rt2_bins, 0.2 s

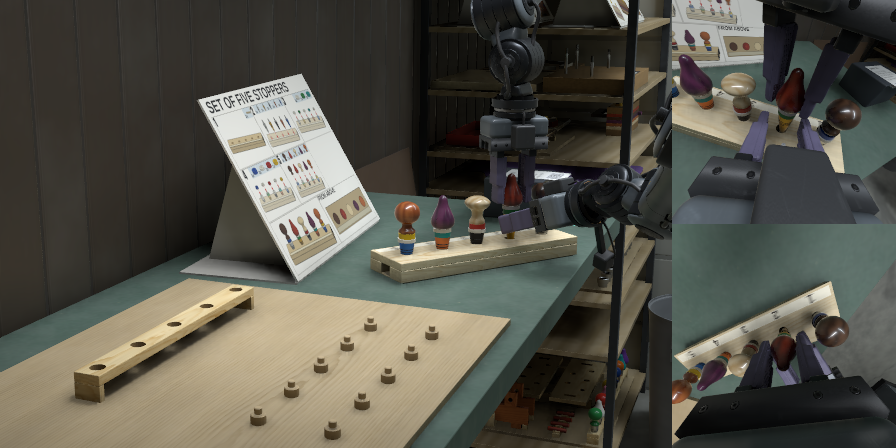R 395 -141 102, 0 0 -100, -91 -42 0, 34. L 382 -127 63, 70 -62 -36, -66 -75 0, 43. Base. Camera 370 1478 439, 18 -96 -23, -98 -18 -1

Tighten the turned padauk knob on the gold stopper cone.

0 128 128 128 128 128 128 188 135 122 128 128 129 128 139 128 128 128
